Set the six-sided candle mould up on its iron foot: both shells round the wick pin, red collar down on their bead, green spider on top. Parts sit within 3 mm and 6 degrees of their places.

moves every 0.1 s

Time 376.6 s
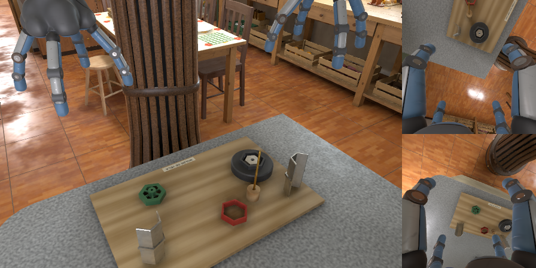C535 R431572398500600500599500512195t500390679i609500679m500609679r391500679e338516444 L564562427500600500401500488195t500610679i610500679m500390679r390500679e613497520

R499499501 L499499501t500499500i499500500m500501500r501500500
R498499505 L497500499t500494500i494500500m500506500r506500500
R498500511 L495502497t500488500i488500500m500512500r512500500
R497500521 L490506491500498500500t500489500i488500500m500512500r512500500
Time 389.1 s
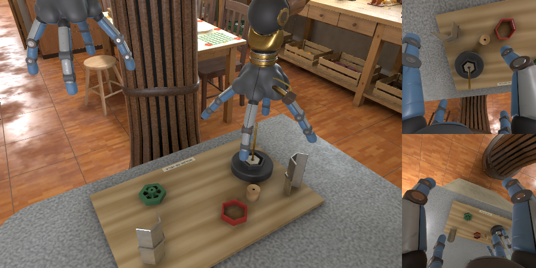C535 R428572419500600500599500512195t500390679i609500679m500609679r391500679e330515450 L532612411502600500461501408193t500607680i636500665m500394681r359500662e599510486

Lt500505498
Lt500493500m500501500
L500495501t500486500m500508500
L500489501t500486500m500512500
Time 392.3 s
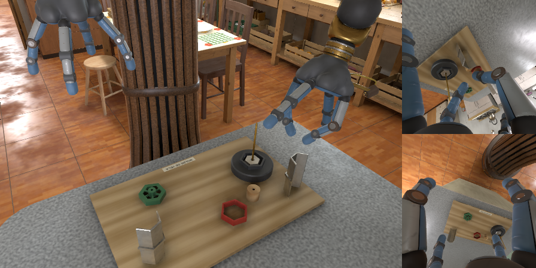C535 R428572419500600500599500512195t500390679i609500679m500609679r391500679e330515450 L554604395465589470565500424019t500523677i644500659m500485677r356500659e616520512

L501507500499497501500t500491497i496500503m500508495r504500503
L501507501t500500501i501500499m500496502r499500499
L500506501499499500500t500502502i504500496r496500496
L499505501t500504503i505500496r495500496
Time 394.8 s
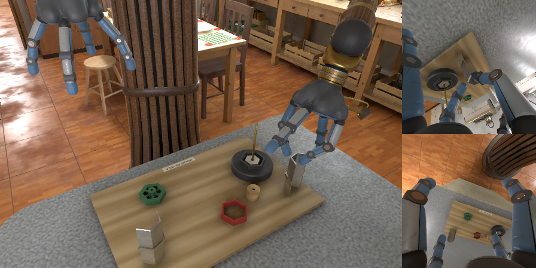C535 R428572419500600500599500512195t500390679i609500679m500609679r391500679e330515450 L555618394466588468568500427022t500521679i644500659m500480679r356500660e616527511

hold
hold
hold
Lt500494500i502500498m500505500r498500498
hold
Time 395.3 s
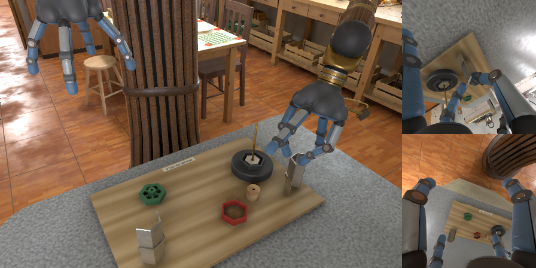C535 R428572419500600500599500512195t500390679i609500679m500609679r391500679e330515450 L554618394466588468568500427017t500518679i644500660m500481679r356500660e616527510

Lt500494500m500506500
Lt500494500m500506500
Lt500494500m500506500
Lt500494499m500506499
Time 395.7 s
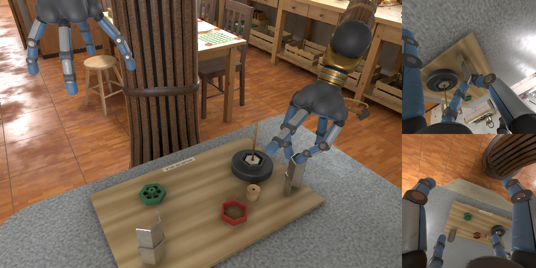C535 R428572419500600500599500512195t500390679i609500679m500609679r391500679e330515450 L554618394466588468568500427003t500511679i643500660m500488680r357500660e616527510

Lt500494499m500507499
Lt500497498m500505497
Lt500493496i500501500m500511493r500500499
Lt500489492i496500503m500517488r504500503
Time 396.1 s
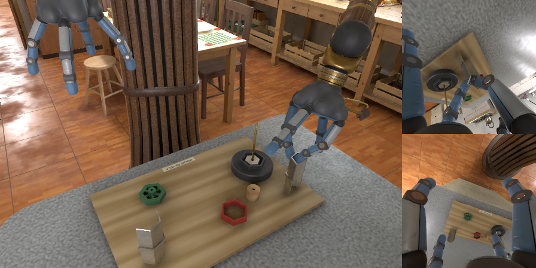C535 R428572419500600500599500512195t500390679i609500679m500609679r391500679e330515450 L554618394466588468568500427000t500509679i642500661m500491679r359500662e616527510

Lt500488492i492500506m500518488r507500506
Lt500488493i492500506r506500505
Li495500504m500517490r505500503
Li498500501r505500503
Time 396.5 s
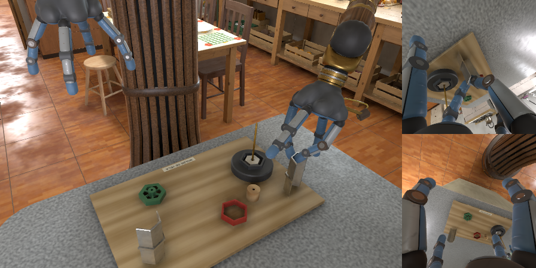C535 R428572419500600500599500512195t500390679i609500679m500609679r391500679e330515450 L554618394466588468568500427000t500508678i630500671m500491678r370500670e616527510

hold
hold
L499493501i496500503m500517489r496500497
L499485503i494500504r495500497
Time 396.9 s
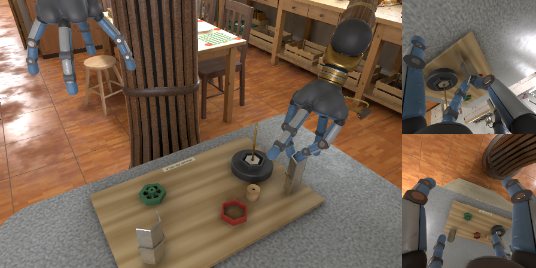C535 R428572419500600500599500512195t500390679i609500679m500609679r391500679e330515450 L554616394466588468568500427000t500508678i628500671m500491678r376500674e616527511

L498473509500502500500i495500503
L498466517500505500500i501500499
L496470530500512500500i501500499
L495479543500518500500i499500500
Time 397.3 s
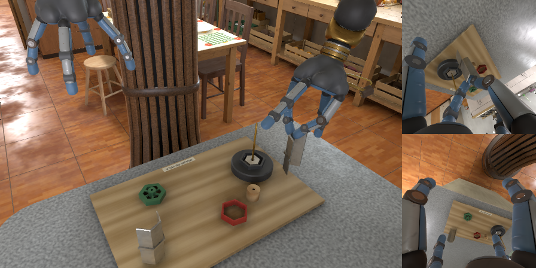C535 R428572419500600500599500512195t500390679i609500679m500609679r391500679e330515450 L553605404462588472559500419000t500508678i626500673m500491678r371500671e618521517

L495489549500521500500
L493496549501523501500i496500502
L486500545501523501500i496500502
L477502537501522501500e502516502
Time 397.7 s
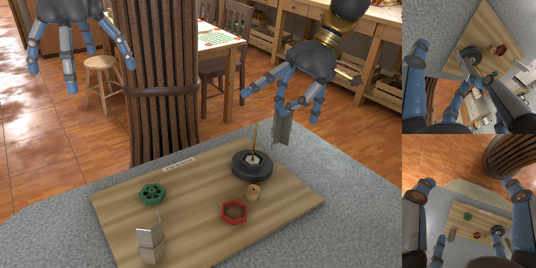C535 R429572419500600500599500512195t500390679i609500679m500609679r391500679e330515450 L549603424455588485529499404000t500508678i621500675m500491678r371500671e622524529

L470502517501519500500i496500502
L467501496501515500500
L471500485501510500500
L478499483501505500500
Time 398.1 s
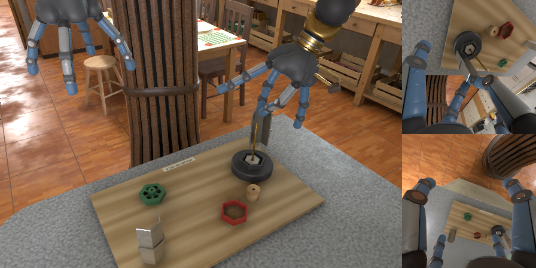C535 R428572418500600500599500512195t500390679i609500679m500609679r391500679e330515450 L537604422453588495510500401000t500508679i618500676m500491678r371500671e619527519

L486499488
L492499494
L496498499
hold
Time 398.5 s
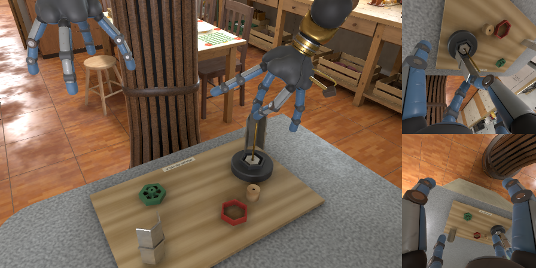C535 R428572419500600500599500512195t500390679i609500679m500609679r391500679e330515450 L534604420453588496510501400000t500508679i618500676m500491678r371500671e617527513

hold
hold
hold
L499500500499501500500
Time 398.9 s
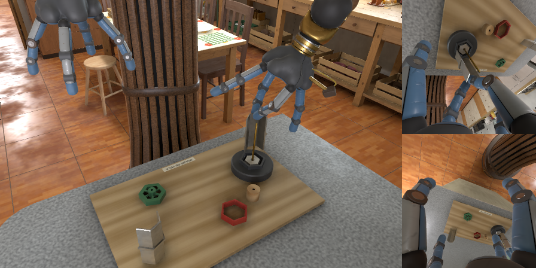C535 R428572419500600500599500512195t500390679i609500679m500609679r391500679e330515450 L534604419453588496510500400000t500508679i618500676m500491678r371500671e617527513

L499502500499501501500
L500503498498501502500
L500503497498501502500
L500503497498501501500
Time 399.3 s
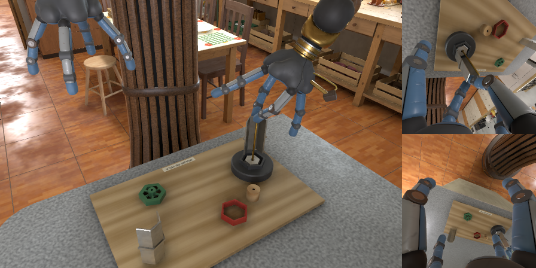C535 R428572419500600500599500512195t500390679i609500679m500609679r391500679e330515450 L534605418451587495508498400000t500508679i618500676m500491678r371500671e618530513

L499504498498501501500
L499503499
L499501500
L499500501
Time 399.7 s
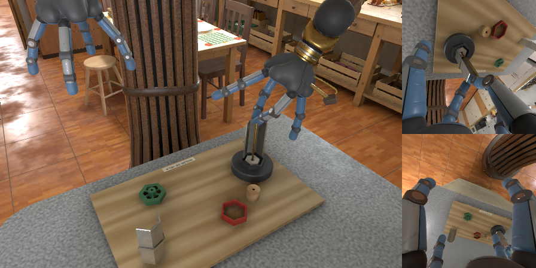C535 R428572419500600500599500512195t500390679i609500679m500609679r391500679e330515450 L534607417450587494507497400000t500508679i618500676m500491678r371500671e618532513

Li499500500m501516490
hold
hold
L499500501t500488492i498500500
L499501502500499500500
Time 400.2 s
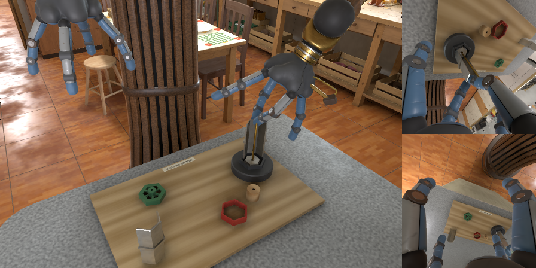C535 R428572419500600500599500512195t500390679i609500679m500609679r391500679e330515450 L534607417450587494507497400000t500508678i617500677m500491678r371500671e618532513

L499504502499499501500
L499505502
L500505502
L500505501
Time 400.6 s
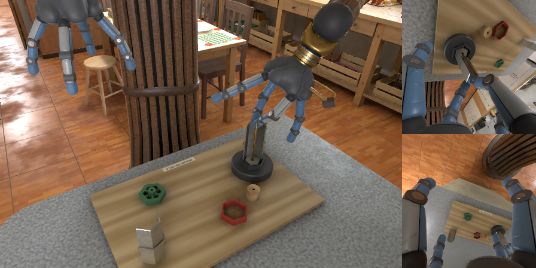C535 R428572419500600500599500512195t500390679i609500679m500609679r391500679e330515450 L534609418449586493508496400000t500508678i615500677m500491678r371500671e618534514

L499503501
L499501501
hold
L499499501
hold
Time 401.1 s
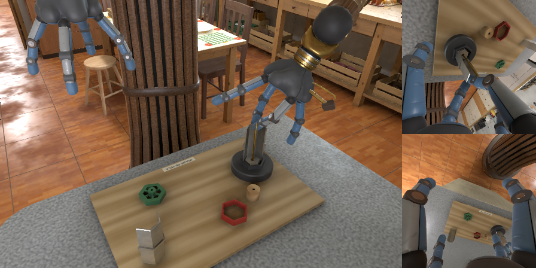C535 R428572419500600500599500512195t500390679i609500679m500609679r391500679e330515450 L534611418450586493508496400000t500508678i615500677m500491678r371500671e618535514

hold
Lt500494497m500508496
Lt500501500m500501500
Lm500499500
Lt500501499m500498499
Lt500501499m500498499
Lt500503500i502500499m500497500r499500499
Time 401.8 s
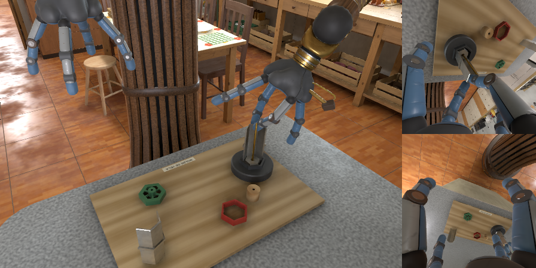C535 R428572419500600500599500512195t500390679i609500679m500609679r391500679e330515450 L534611418450586493508496400002t500511678i615500677m500489678r371500671e618535514

Lt500505500i514500493m500495500r492500494
Li517500491m500496501r493500495
Li521500488r485500489
Lt500501501i514500491
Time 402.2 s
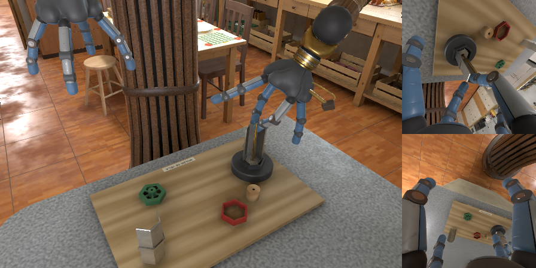C535 R428572419500600500599500512195t500390679i609500679m500609679r391500679e330515450 L534611418450586493508496400011t500515678i632500668m500485679r366500667e618535514

Lt500501501i512500491r493500494
L499499502i508500493r495500496
L499499503i506500495r495500496
L499499504r495500496
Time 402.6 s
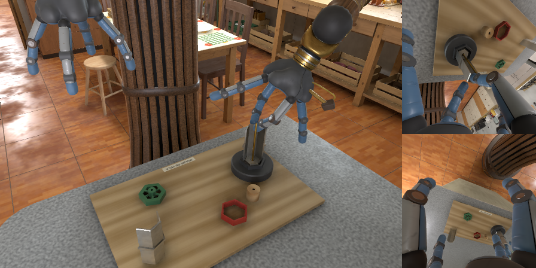C535 R428572419500600500599500512195t500390679i609500679m500609679r391500679e330515450 L534611418450586493508496400012t500516679i644500659m500484679r359500662e618535515

Lr495500495
Lr497500497
Lr497500497
Lr497500497
Lr495500496
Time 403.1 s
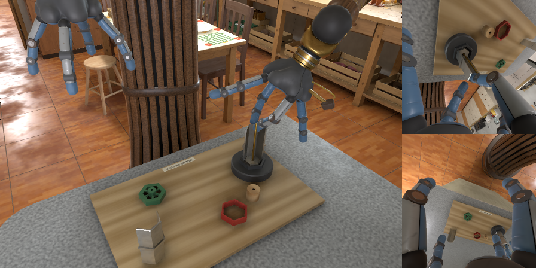C535 R428572419500600500599500512195t500390679i609500679m500609679r391500679e330515450 L534611418450586493508496400012t500516679i646500658m500484679r357500660e618535515

hold
Lr497500497
L499496501
L499490501
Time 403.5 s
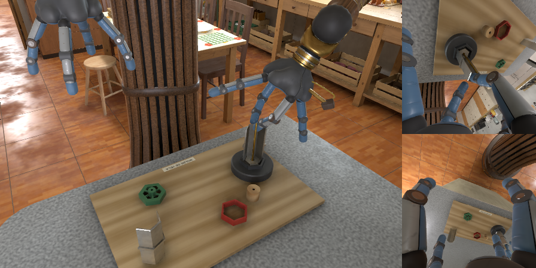C535 R428572419500600500599500512195t500390679i609500679m500609679r391500679e330515450 L534610418450586493508496400012t500516679i646500658m500484679r354500657e618534515

L499479501
L498467501
L493460494500499500500
L483460482501497500500
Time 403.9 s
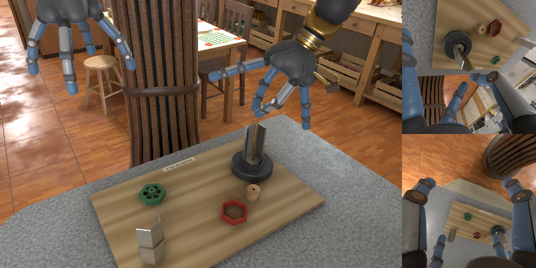C535 R428572419500600500599500512195t500390679i609500679m500609679r391500679e330515450 L533598417450586492509496400012t500516679i646500658m500484679r354500657e618527515

L474470470501493500500
L468484461501490499500
L465496457500487499500
L464502457500485499500
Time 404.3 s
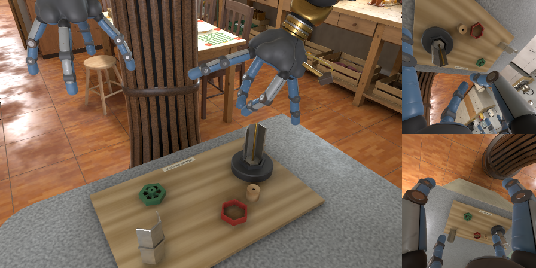C535 R428572419500600500599500512195t500390679i609500679m500609679r391500679e330515450 L521590401452587487523498403012t500516679i646500658m500484679r354500657e610519499

L465504459500483500500
L466505459500483500500
L466505458500483499500
L466505458500483499500
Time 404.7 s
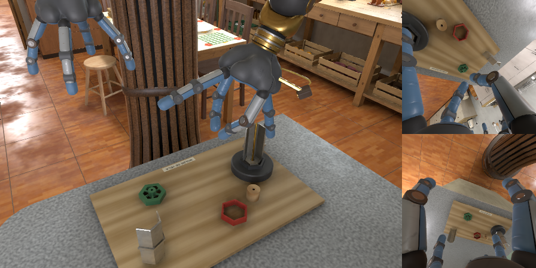C535 R428572419500600500599500512195t500390679i609500679m500609679r391500679e330515450 L506592381457587477546500411012t500516679i646500658m500484679r354500657e596514482

L466506458499483499500
L466506458499482499500
L466506458500483499500
L466508458500484500500
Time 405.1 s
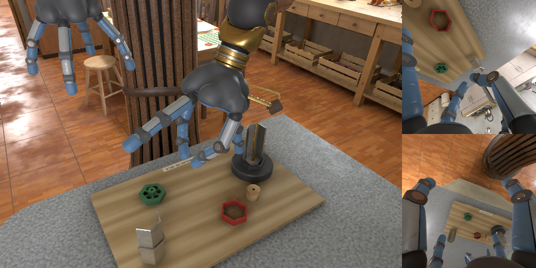C535 R428572419500600500599500512195t500390679i609500679m500609679r391500679e330515450 L491595362465588469567501426012t500516679i646500658m500484679r354500657e578511466

L468512460499486500500
L472516464499490499500
L479520472499493499500
L487523482
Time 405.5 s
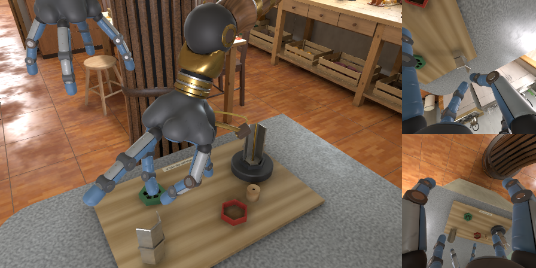C535 R428572419500600500599500512195t500390679i609500679m500609679r391500679e330515450 L478601346470589465578501437012t500516679i646500658m500484679r354500657e560515454

L494521491498498500500
L499515498
L501508501
L502503502
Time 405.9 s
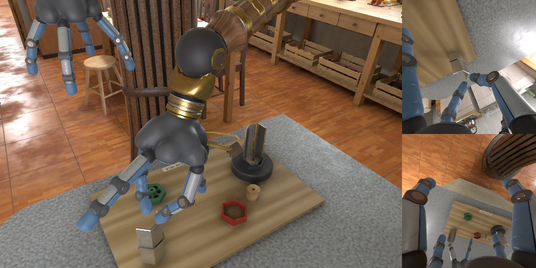C535 R428572419500600500599500512195t500390679i609500679m500609679r391500679e329515450 L477608343471588463579500438012t500516679i646500658m500484679r354500657e557520452

hold
hold
hold
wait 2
L502499502
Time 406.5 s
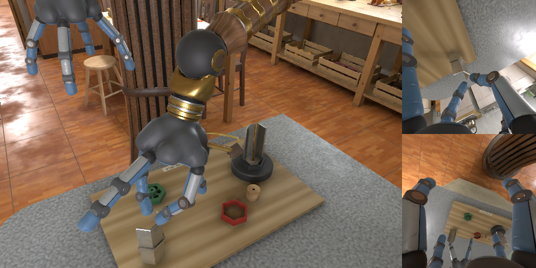C535 R428572419500600500599500512195t500390679i609500679m500609679r391500679e329515450 L477609343471588463579500438012t500516679i646500658m500484679r354500657e557520452

L503499502
hold
hold
hold
L500502501t500505500m500495500
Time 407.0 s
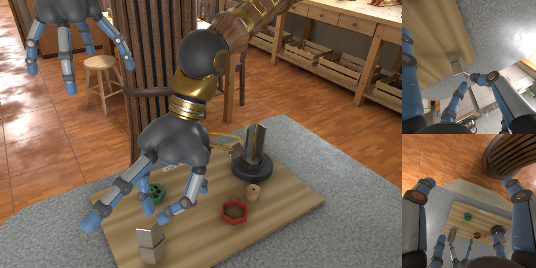C535 R428572419500600500599500512195t500390679i609500679m500609679r391500679e329515450 L477609343471588463579500438012t500516679i646500658m500484679r354500657e557520452

L500506501
L501511501
L501514501
L501515501
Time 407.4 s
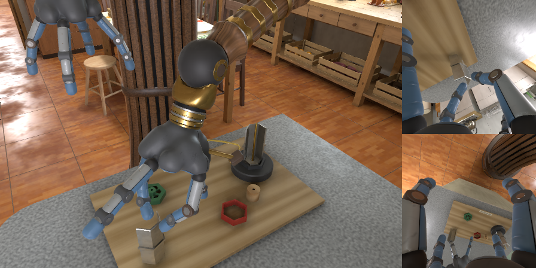C535 R428572419500600500599500512195t500390679i609500679m500609679r391500679e329515450 L477614343471588463579500438021t500521679i646500658m500480679r354500657e557523451

L501512501
L501508501500500500500
L501504502
L500502502
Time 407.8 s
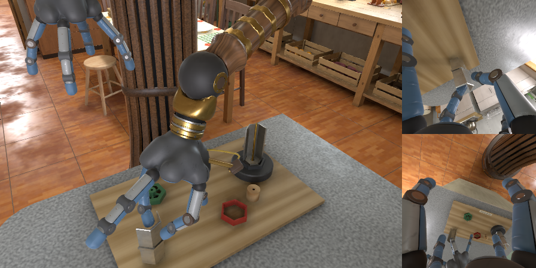C535 R428572419500600500599500512195t500390679i609500679m500609679r391500679e329515450 L477618343471588463579501438022t500521679i646500658m500479679r354500657e556525451

hold
L501499501
hold
hold
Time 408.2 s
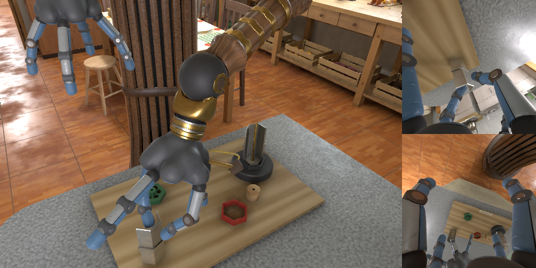C535 R428572419500600500599500512195t500390679i609500679m500609679r391500679e329515450 L477618342471588463579500438022t500521679i646500658m500479679r354500657e556525451

hold
Lt500495500m500505500
hold
Lt500495500m500506500
Lt500495500m500506500
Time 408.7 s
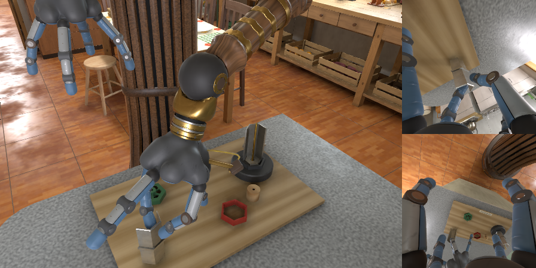C535 R428572419500600500599500512195t500390679i609500679m500609679r391500679e329515450 L477618342471588463579500438011t500515679i646500658m500484679r354500657e556525451

Lt500495500m500506500
Lt500495500m500506500
Lt500495500m500507499
Lt500495500
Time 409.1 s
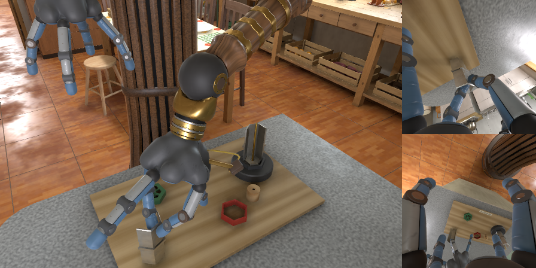C535 R428572419500600500599500512195t500390679i609500679m500609679r391500679e329515450 L477618342471588463579500438000t500510680i646500658m500490680r354500657e556525451

Lt500496497i499500501m500507495r502500501
Lt500492494i493500506m500514491r507500506
Lt500488491m500519487r508500506
Lt500489493i492500506r508500506
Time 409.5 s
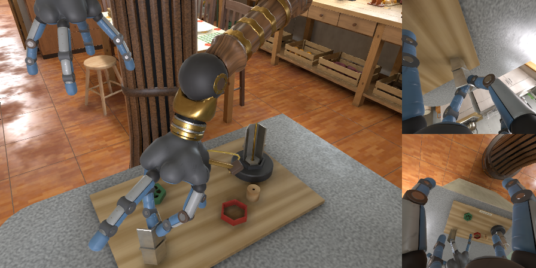C535 R428572419500600500599500512195t500390679i609500679m500609679r391500679e329515450 L477618342471588463579500438000t500509678i640500663m500492679r361500663e556525451

Lt500489493i492500506m500518489r508500506
Li492500506r508500505
Li492500505r508500505
L500495502i492500505r508500505
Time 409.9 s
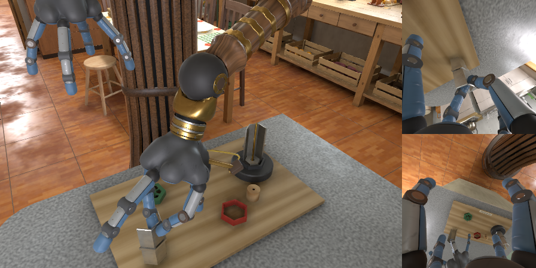C535 R428572419500600500599500512195t500390679i609500679m500609679r391500679e329515450 L477618343471588463579500438000t500509678i630500670m500492679r370500669e556525451

L500490502i492500505r507500504
L503481504i492500505r507500504
L507471508500501500500i492500504r507500504
L516467516500504500500
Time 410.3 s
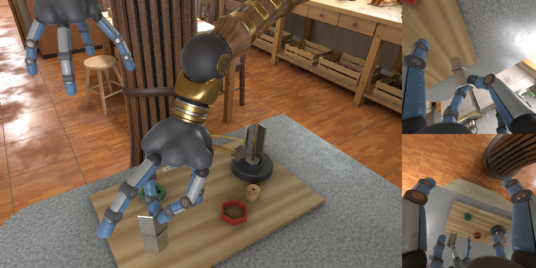C535 R428572419500600500599500512195t500390679i609500679m500609679r391500679e329515450 L479609345470588463578500437000t500509678i620500675m500492679r378500674e559520452

L527473527500508500500i496500502r506500503
L535482534500512500500i496500502r505500503
L538491537501516500500
L538497537501518500500e540517524
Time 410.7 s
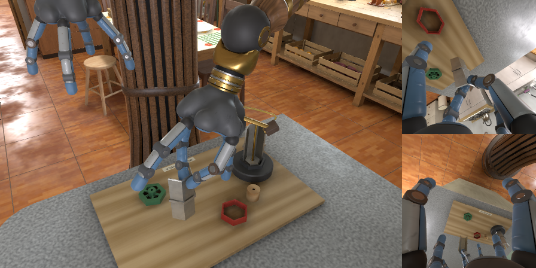C535 R428572419500600500599500512195t500390679i609500679m500609679r391500679e329515450 L494602359465588469564499423000t500509678i616500677m500492679r384500677e576516463

L537500536501518501500e538521525
L536502536501518501500e535521526
L536501537501518500500e530519524
L535501538501518500500
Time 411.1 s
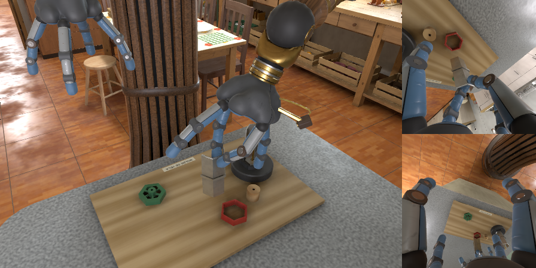C535 R428572419500600500599500512195t500390679i609500679m500609679r391500679e329515450 L509603375458589480542499409000t500509678i616500677m500492679r384500677e592522475

L535501538501518500500
L535501538501518501500
L534501537501517500500
L531500536501514500500
